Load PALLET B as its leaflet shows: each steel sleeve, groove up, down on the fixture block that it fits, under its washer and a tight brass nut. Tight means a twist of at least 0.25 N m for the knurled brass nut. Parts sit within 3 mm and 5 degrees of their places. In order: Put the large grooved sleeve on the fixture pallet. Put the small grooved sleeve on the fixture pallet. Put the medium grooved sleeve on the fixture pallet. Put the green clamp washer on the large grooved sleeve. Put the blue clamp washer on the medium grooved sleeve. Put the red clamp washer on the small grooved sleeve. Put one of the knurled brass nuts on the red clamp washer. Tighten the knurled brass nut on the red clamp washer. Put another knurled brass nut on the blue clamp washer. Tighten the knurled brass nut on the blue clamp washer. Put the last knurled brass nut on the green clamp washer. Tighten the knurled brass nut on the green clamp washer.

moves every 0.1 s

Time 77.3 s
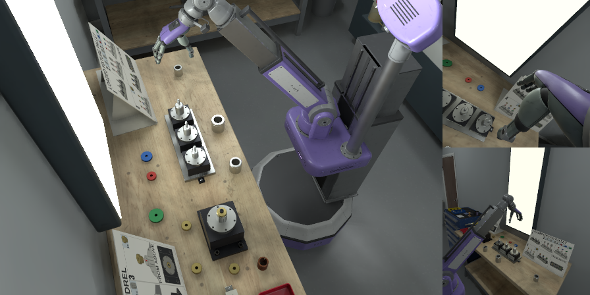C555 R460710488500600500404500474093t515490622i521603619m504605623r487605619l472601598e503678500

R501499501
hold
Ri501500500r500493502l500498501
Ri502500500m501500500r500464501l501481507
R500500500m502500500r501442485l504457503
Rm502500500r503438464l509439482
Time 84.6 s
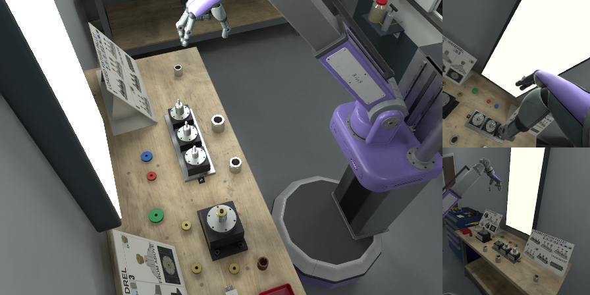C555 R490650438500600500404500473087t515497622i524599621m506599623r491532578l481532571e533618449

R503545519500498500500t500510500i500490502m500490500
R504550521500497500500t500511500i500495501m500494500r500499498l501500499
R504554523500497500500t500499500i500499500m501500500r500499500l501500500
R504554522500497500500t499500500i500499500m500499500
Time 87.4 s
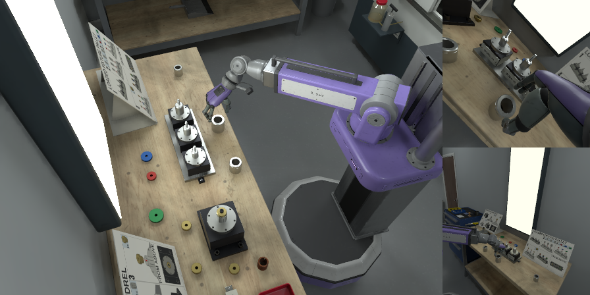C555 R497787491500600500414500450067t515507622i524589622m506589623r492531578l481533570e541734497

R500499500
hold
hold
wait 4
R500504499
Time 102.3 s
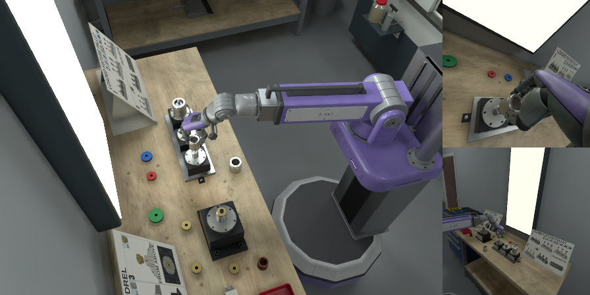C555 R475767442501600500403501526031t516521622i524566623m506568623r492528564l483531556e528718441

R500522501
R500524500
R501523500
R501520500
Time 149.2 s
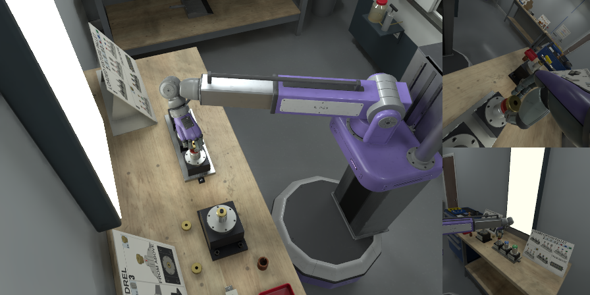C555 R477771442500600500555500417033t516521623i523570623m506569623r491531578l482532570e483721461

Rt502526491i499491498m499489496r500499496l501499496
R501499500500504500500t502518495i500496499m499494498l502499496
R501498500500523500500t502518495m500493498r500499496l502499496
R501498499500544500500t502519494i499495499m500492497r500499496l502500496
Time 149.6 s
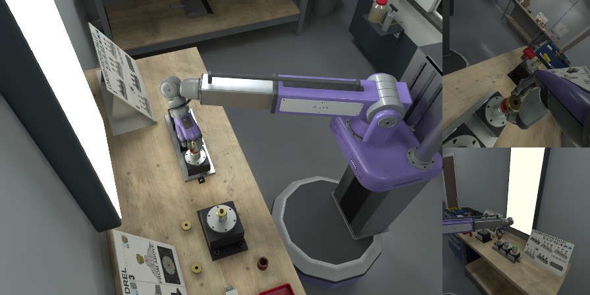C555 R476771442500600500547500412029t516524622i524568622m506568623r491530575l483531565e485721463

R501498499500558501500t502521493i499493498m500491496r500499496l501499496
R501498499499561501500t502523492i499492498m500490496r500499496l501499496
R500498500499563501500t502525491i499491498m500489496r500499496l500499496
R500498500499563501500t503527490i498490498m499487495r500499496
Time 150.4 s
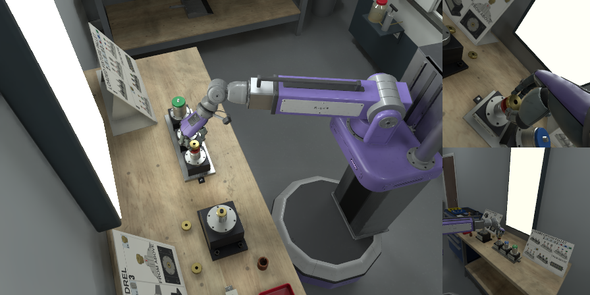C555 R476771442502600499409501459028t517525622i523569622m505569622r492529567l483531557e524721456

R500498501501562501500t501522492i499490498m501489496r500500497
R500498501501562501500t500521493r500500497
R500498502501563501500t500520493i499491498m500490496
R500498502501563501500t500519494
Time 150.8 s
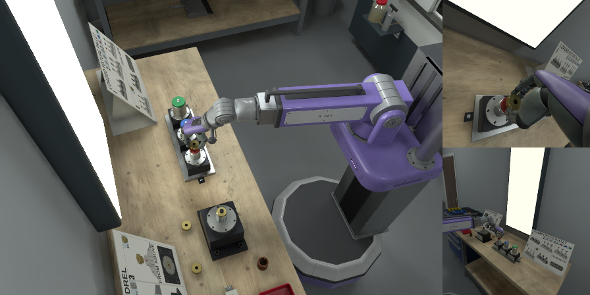C555 R476771442501600499408502539029t517525622i523569622m506569623r492528565l483531556e527721438

R500498502501563501500
R501498502501563500500m500490497
R501498502501564499500
R502498502501564499500t500516495i499494499m500493498
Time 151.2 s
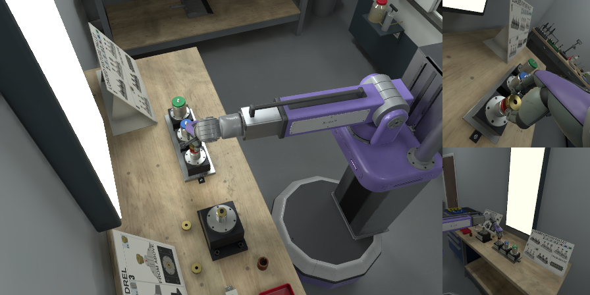C555 R476771442499600499468501595029t517524622i523569622m506568622r492528565l483531556e513721424

R502498502501562499500t500506499i500498500m500498499r500500499
R502498502501553499500t500500499i500501500m499500500r500500501l501500500
R501498502500516499500t500499500m500501500r499500500l500500499
R501499502500474499500i500501500m500501500r500500499l499500500
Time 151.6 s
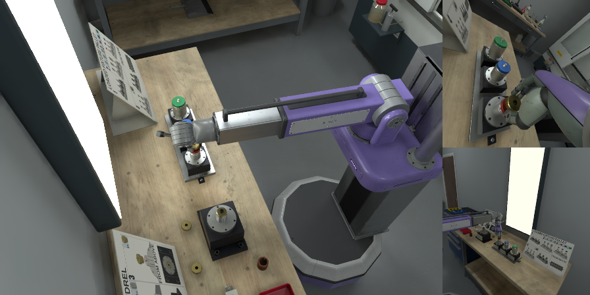C555 R476771442499600500529500596032t516522622i524570622m506569623r492528565l483531556e497721421

R501499501500447499500t501500500i500501500m500502500r500500499l500500501
R501499500501439500500t500499500i500503500m500503500l500500501
R500499500500437500500t499498500m500503500
R500498500500437501500i500501500
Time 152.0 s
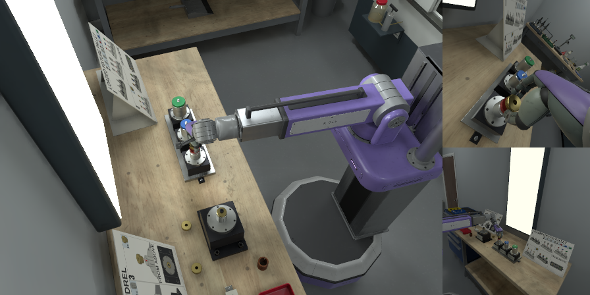C555 R476771442501600500456501590036t517521622i523572622m506572623r492528565l483531556e515721425

R500498500500437501500m500502500r500500503l500499504
R501499500500438502500i500501500r500501506l500499507
R501499500499438501500t499500499i500502500l500500507
R501499501499437501500m500501500r499503506l500500506
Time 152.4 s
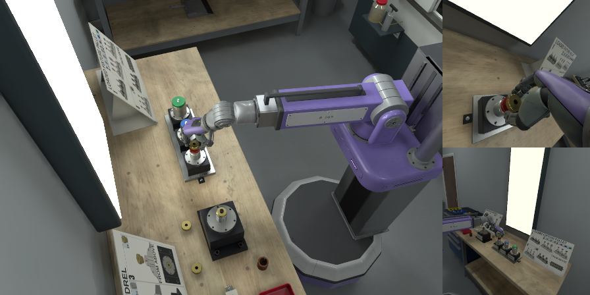C555 R476771442502600501404502527039t516520622i524573622m506574623r492529570l482530562e528721440

R500498501499437501500t499500500i500502500r499502505l500502508
R500498501499438501500r499502504
R500498500498438501500r500501503
R500498500498437501500r500500502
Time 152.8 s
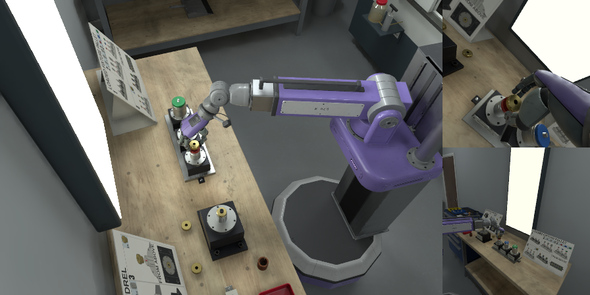C555 R476771441501600502415502447040t516519622i524575622m506575623r491532577l482531568e522721457

R500499500498437500500l500501502
R501499501499437500500
R501499501499437499500
R501499501499437499500t499502500m500499500
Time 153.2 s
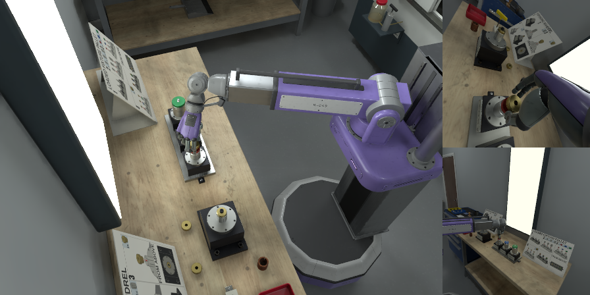C555 R476771441499600501483501402040t516519622i524575622m506575623r491532578l482532570e503721466

R500499501499438498500t499505500i500497500m500496500
R501499501499442498500
R500498501499461498500t500500499m500496500
R500498500500483499500t500499500i500497501m500496501
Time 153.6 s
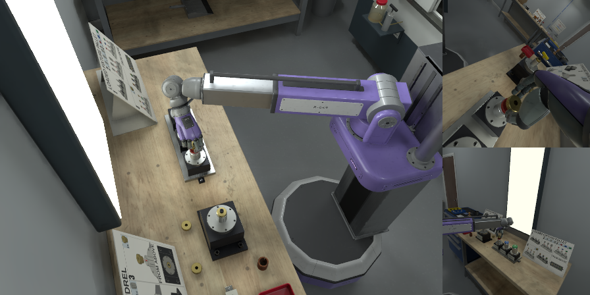C555 R476771442500600500552500415035t515522622i523572622m506571623r491532578l482532570e484721462

Rm500497501
Ri500497500m500498500
Rt501509498i500497499m500496498
R501499500500512500500t502523493i499490497m500488495r500499496l501499498
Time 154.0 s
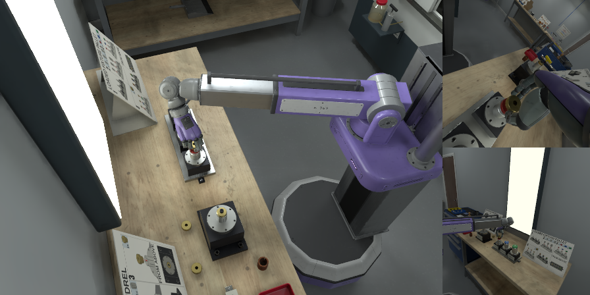C555 R476771442500600500555500417033t515521622i523569623m506569623r491532578l482532570e483721461

R501500500500534500500t503534487i498485496m499483493l502499496
R501499500500552500500t503531488r500499496
R500499500499561500500t503531488m499483493r500499496l502500496
R500499500499561501500t503530489r500499496l501499496
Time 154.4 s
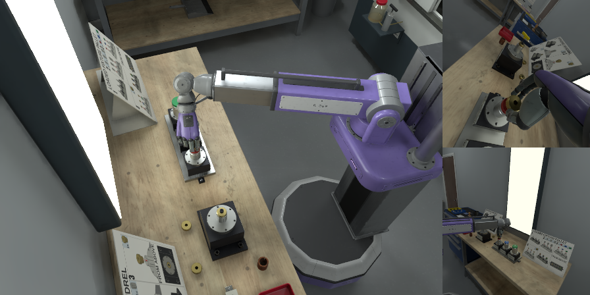C555 R476771442501600500500500400028t515524621i523567622m505568623r491530574l483531565e497721466

R500499500500562501500t503527490i499488497m500485494r500499496l501499496
R500499500500562501500t502524492i499490498m500487496r500499496l501499496
R500499501500563501500t501520493i499491498m500489496r500499496l501500497
R500499501500563501500t501518495i499493499m500490497r500499496l501500497
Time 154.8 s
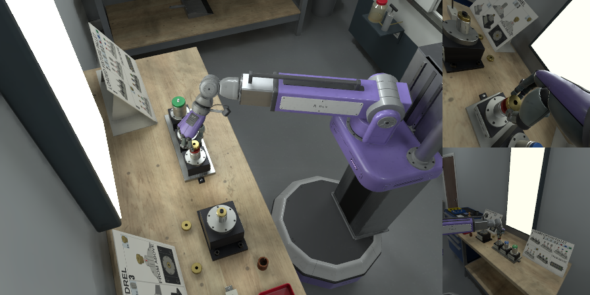C555 R476771441501600500426501433028t515524622i523568622m506568623r492529570l484530560e518721461

R500499501501563501500t501515496i499493499m500490497r500499496
R500499501501562501500t501514496i499494499r500500496l500501498
R500499502501561501500t501513497m500491497r500500496
R501499502501561501500t500511497i500495499
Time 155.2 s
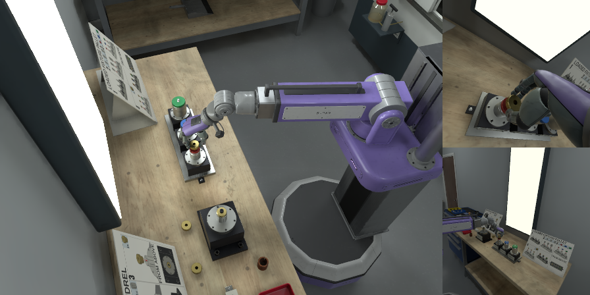C555 R476771442501600499400501500029t515524622i523568623m506569623r492529567l484531557e528721445

R501499502502562500500t500512497r500500497
R501499502502563500500i499494499r500500497
R501499502502563500500t500514497m500490497
R502499502501563500500t500515496i499493499
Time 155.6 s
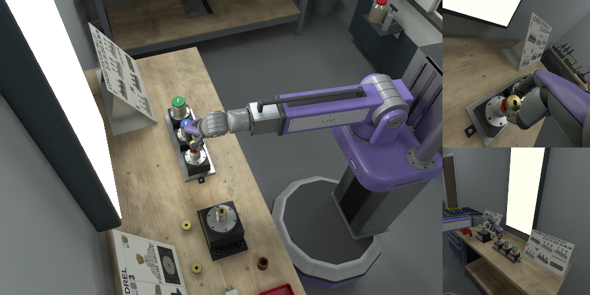C555 R476771442500600499432501574029t515524622i524568623m506569623r492529565l483531557e520721428

R502499502501562499500
R502499502500561499500t500508498i500497499m500495498r500500499
R502499501500561499500t499500500i500501500m499500500r500500501l501500500
Rt500501500r500500501l501500500
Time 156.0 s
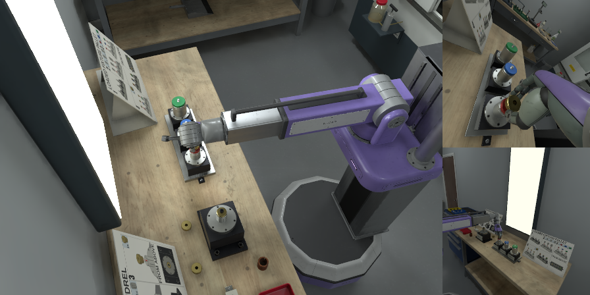C555 R476771442499600499520501598031t515522622i524568623m507568623r492528565l483531556e500721421

R501499501500493499500t500501500m500501500r499500500l499500500
R501500501500456499500t501500500i499501500m500501500r500500499l499500500
R500499501501440500500t500499500i500502500
R500499500501437500500t499497499i500505500m500504500l501500500
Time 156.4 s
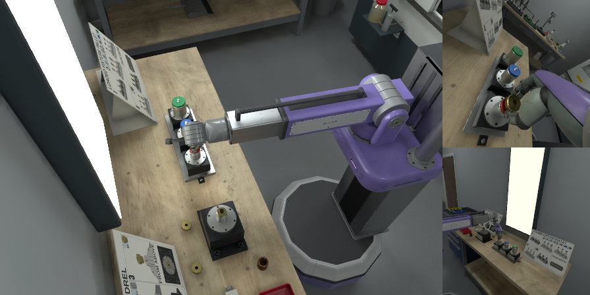C555 R476771442500600500485500599034t516521622i524570623m506570623r492528565l482531556e508721422

R500499500500437501500t500496499
R501499500500436501500
R501498500500437501500t500501500m500503500r500501504l500499505
R501498500499437501500i500501500r499501506l500500509
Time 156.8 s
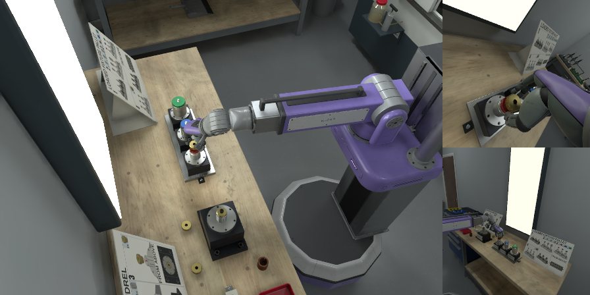C555 R476772442502600500417501555041t516518621i524574623m506574623r492529566l483531557e525721434

R500498500499438502500l500500507
R500498500499437502500r500500503l500500506
R500498501499437502500r500501503l500502507
R500498501499438501500r500501503
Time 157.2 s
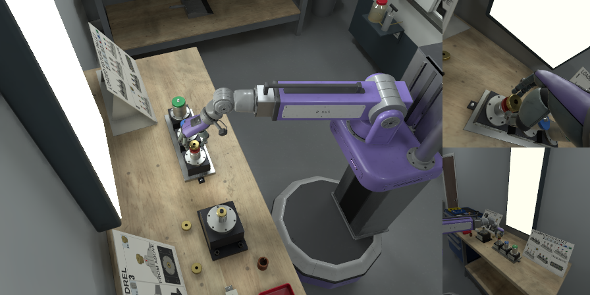C555 R476772442502600501403502475040t516520622i524575623m506575623r492530573l483531565e527721452

R500498501498438501500r500501503
R500498500498438501500r500501503
R500498500498436501500l500501502
R500499500499437500500
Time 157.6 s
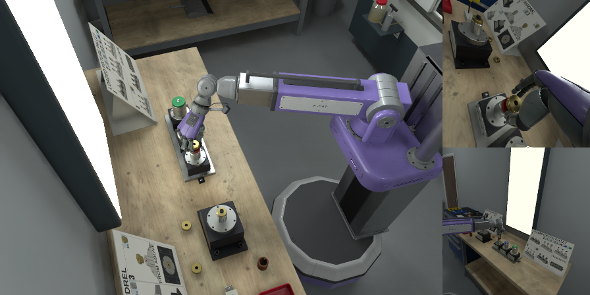C555 R476771441500600501453501412040t516520622i524575623m506575623r492531578l482532569e511721464

R500499501499437500500
R501499501499438499500t499503500i500497500m500495499l500500501
R501498501499438499500t499505500i500495500m500494499
R500498501499451499500m500494500
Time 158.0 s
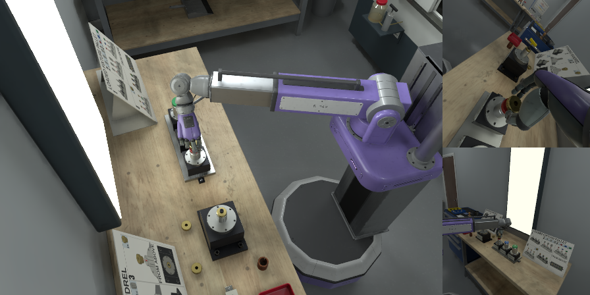C555 R477771442500600501534501406035t515521622i524572623m506572623r492531578l482532570e489721464

R500499500499473499500t500501500i499500500m500501500
R500499500t500511497i499496499m500497498r500499498l501500499
R501499500500498500500t502525492i499489498m499489496r500499496l501499496
R500499500t504538483i498482495m499482493l502499496
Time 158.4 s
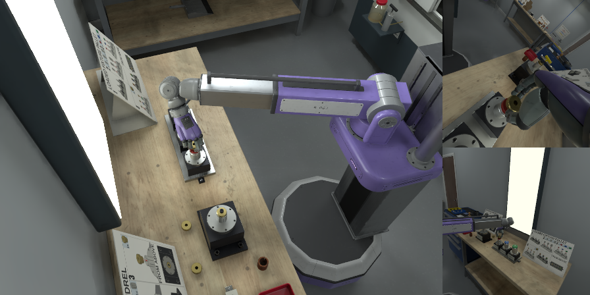C555 R476771442500600500555500416030t515524622i523568622m506569622r492531577l482532569e483721462

Rt505540481i498482495m499481493r500499496l502499496
R501499499500504500500t504539482i498482495r500499496l502500496
R501499499500523501500t504536484i498484495r500499496l501499496
R500499499500544501500t503532487i498486497m500485495r500499496l501499496
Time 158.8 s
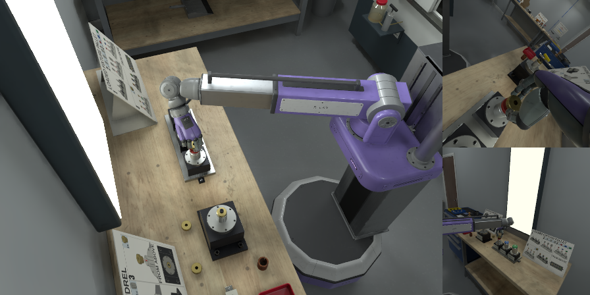C555 R476771442501600500547500412027t516525622i523567622m505568622r492530572l484531563e485721463

R500499499500558501500t502527490i499489498m501488496r500499496l500499496
R500499499500562501500t501522492i499491498m501490497r500499496
R499499499500563501500t501518495i499494499m501493498r500499496l500500497
R499500500499563501500t500513496i499496499m500495498r500499496
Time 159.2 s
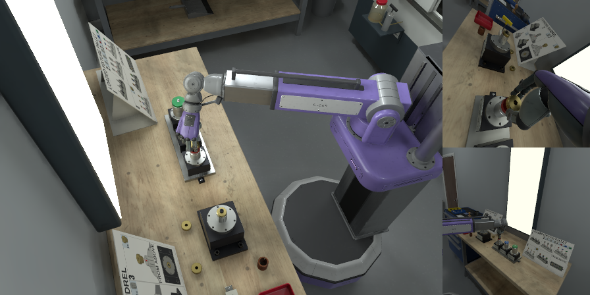C555 R476771442501600501470501405029t515524622i524567623m506569622r492528568l483530559e506721466

R499500500500563501500t500510498i499498500m500496499r500500496
R500500501500563502500t500510498l500501499
R500499501501563502500t501513497i499496499m500494498
R500499502501563502500t502517495i499493498m499491497r500501498
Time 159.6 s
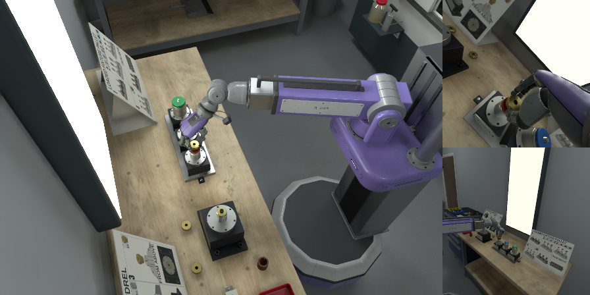C555 R476771442502600500409501458030t515525622i524569623m507570623r492528565l483531557e524721456

R499499502501563501500t502515496i499492498r500501498
R499499502501562501500t502516495i499491498m499490497
R500499502501563501500t501521493i498489498m500488496
R500499502501562501500t501523492i498488497m500488496
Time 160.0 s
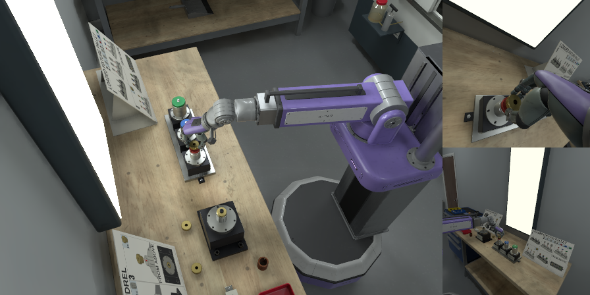C555 R476771442501600499408502540029t517525622i524569623m506569622r492529564l483531556e527721438

R500499502501562501500t500524492i498487497m500487496
R501499503501563500500t500523492
R501499503501563499500
R502499502501563499500t500518494i499492498m500492497
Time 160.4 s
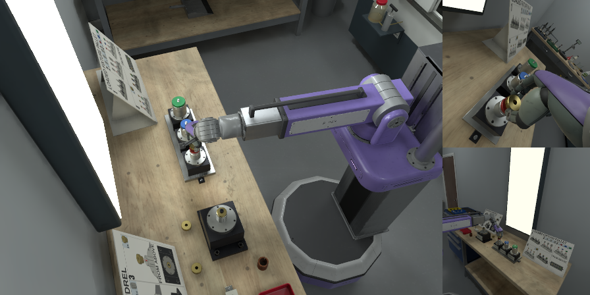C555 R476771442499600499468501595028t517524622i524567622m506568622r492529564l483531556e513721424

R502499502500562499500t500507498i499498499m500498499
R502499502500554499500t500501500i500501500m500501500r500500501
R502499502500520499500t500501500r500500501
R501500501500483499500t500501500i500501500m500501500r500500499
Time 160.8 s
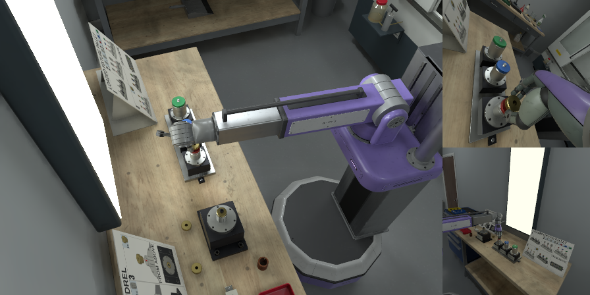C555 R476771442499600500532500595032t516522622i524569622m506569622r493529565l483531557e496721421

R501500501500455499500t501501499i500501500m500502500r500500499
R500500500500443499500t500499499i500503500m500504500
R500499500500437500500t499498499i500503500m500504500
R500499500499436501500
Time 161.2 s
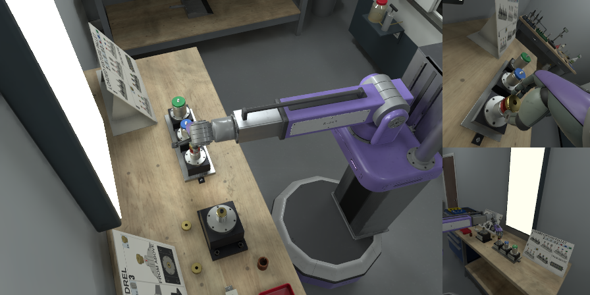C555 R476772442501600500465500594036t517520622i524571622m506572622r493529564l483531557e513721424

R501499500499437501500t499499500i500502500r500500503l500500502
R501499500499437501500i500502500m500501500r499501505l500499505
R501498499499437502500t499500500m500501500r499501506l500500509
R500498500499437502500i500502500l500500505
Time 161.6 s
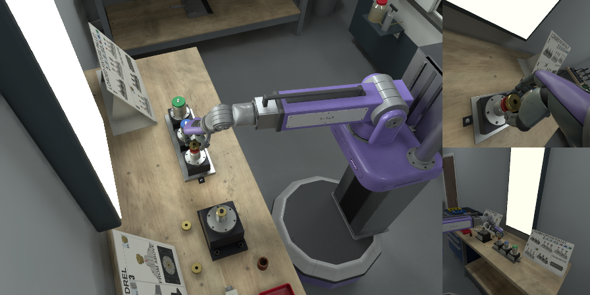C555 R476772442502600500412502547039t516519622i524573622m506574622r492530568l483531560e527721438

R500498500499437502500m500501500r500501503l500502508
R500498501499437502500r500501503
R500498500498437501500r500501503l500501506
R500498500498437501500r499501503
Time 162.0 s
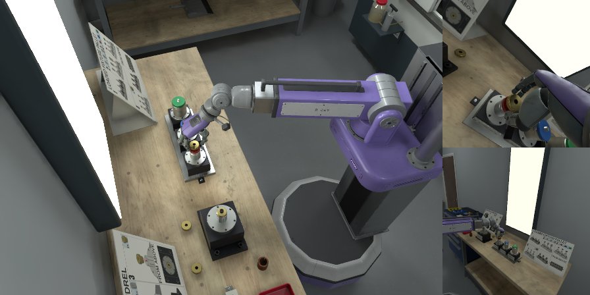C555 R476772442502600501410502456040t516519621i524575622m506575622r492531575l482532568e524721456

R499498500498437501500r499500502l500501502
R500498501498437501500r500500502l500501502
R500498501498437500500r500500501
R500498501499438500500t499501501m500499501
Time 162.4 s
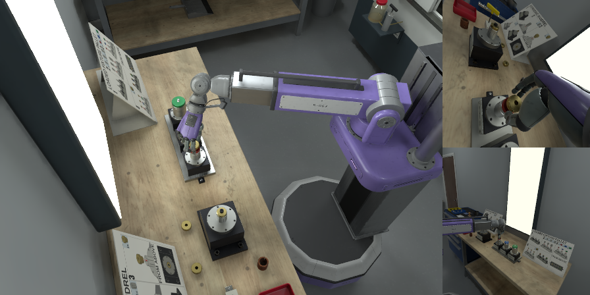C555 R477772441500600501462501407040t516519621i524575622m506575622r491532578l481532570e506721466

R500498500499443500500t499504501i500497501m500496501
R500499500499452499500m500496500
R500499500499470499500t500505500i500497500m500494500
R500499500499487500500t500502500i500497500m500499500
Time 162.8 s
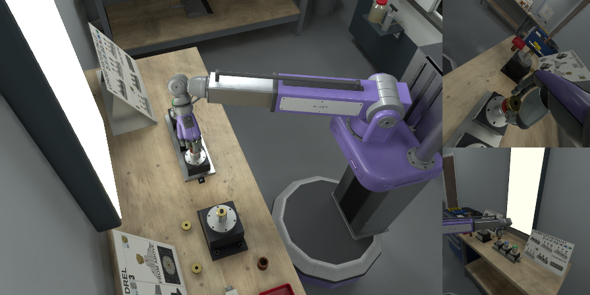C555 R477772442500600501534501406034t515522623i524572623m506571623r491532578l481532571e489721464

R500498500499497500500t501509498i499494499m500496499r500499499l501500499
Rt501520493i499489498m500491496r500499496l501499496
R500499500t503530489i498486497m499486495l502499496
R500499500500512500500t502526490i499489497m499487495r500499496l502499496
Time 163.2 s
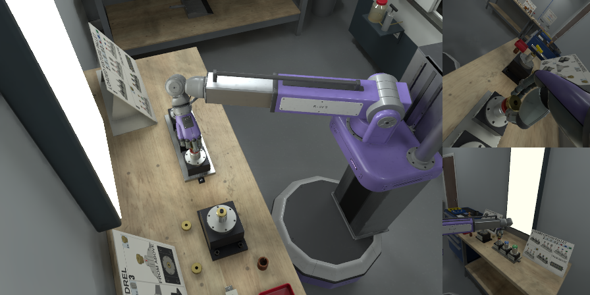C555 R476772442500600500537500407028t516524622i524567622m506569622r492531575l482531567e488721464

R500499499500534500500i499489497m499487495r500499496l502500496
R500499499500552501500t501524492i499489498m500487496r500499496l502500496
R500499500500560501500t501523492i498490498m500488496r500499496l501499496
R500499500500562501500t501522493i498491498m500489497r500499496l501499496
